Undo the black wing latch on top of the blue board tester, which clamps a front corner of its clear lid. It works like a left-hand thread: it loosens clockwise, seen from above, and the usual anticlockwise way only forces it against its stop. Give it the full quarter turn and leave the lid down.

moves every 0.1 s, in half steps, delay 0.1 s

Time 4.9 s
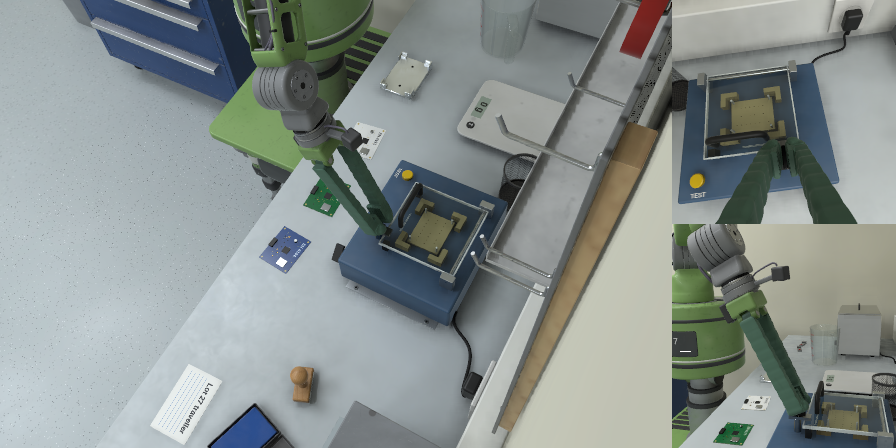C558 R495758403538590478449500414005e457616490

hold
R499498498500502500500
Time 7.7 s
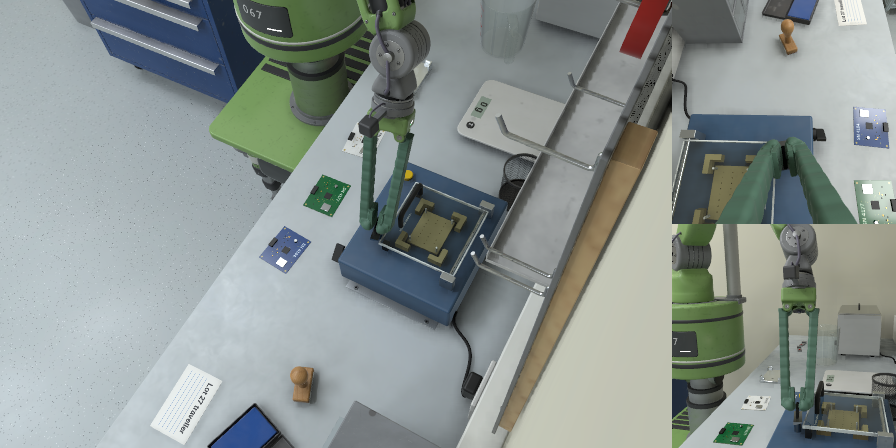C558 R493758403482590460408499540005e482614498

R502498501499520498500
R502498501499514498500
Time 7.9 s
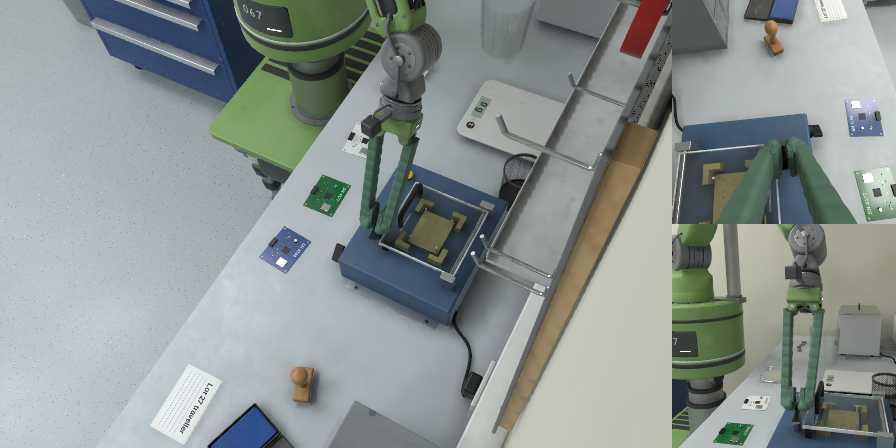C558 R493758403477590462413499550005e483616497

hold
hold
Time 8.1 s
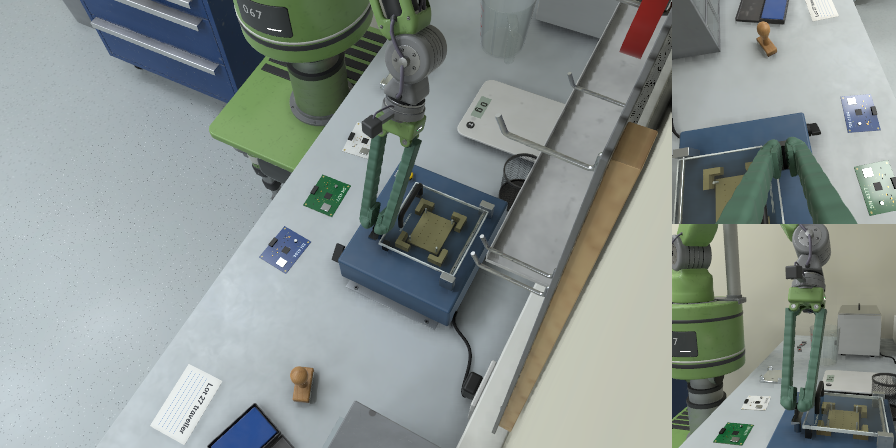C558 R493758403476590463416499554005e484617497

R504498501499502498534
hold
hold
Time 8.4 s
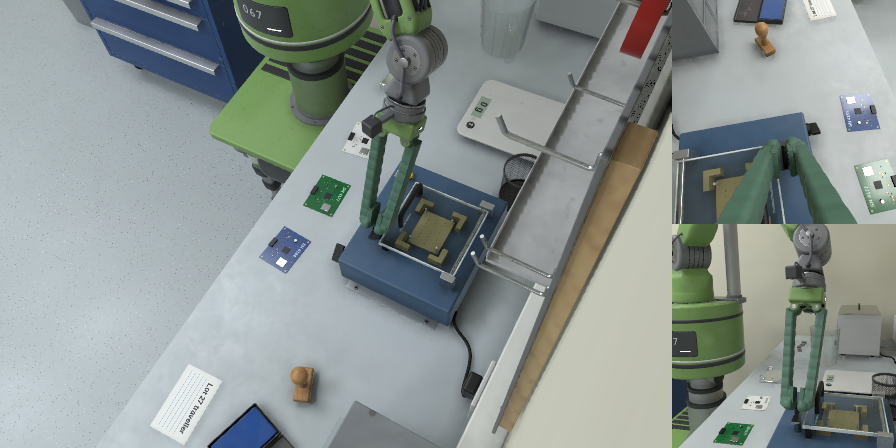C558 R493758403475590464416499555005e484617497

hold
hold
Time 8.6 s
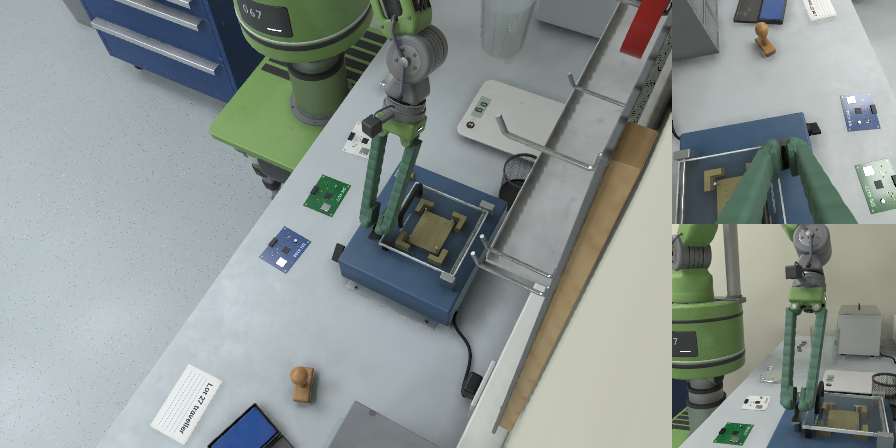C558 R494757403476590463416500555010e484617497

hold
hold
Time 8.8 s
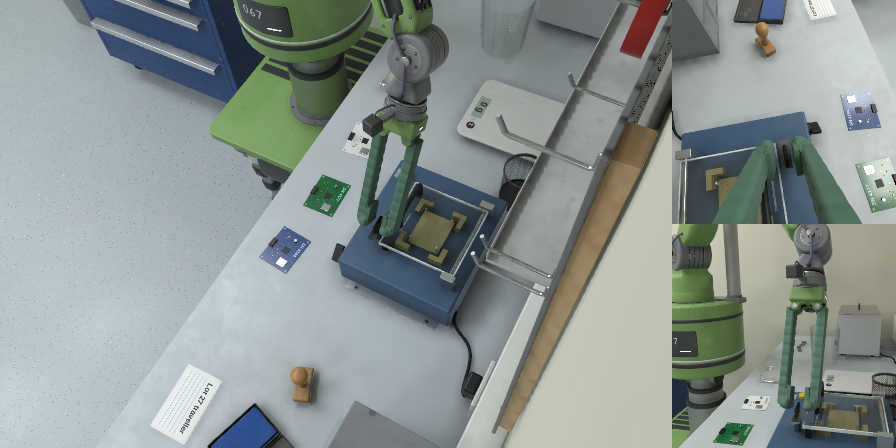C558 R494757403476590463417500555027e484617497

hold
hold
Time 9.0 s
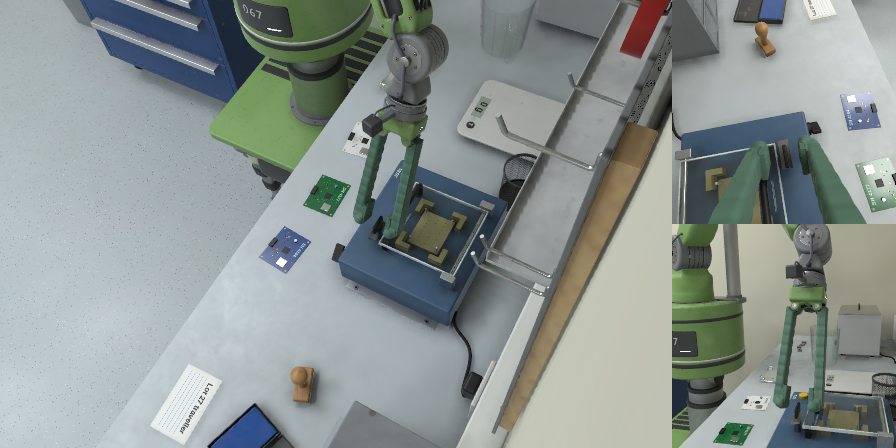C558 R494757403476590464417500555040e484617497

R498490501
R499476502
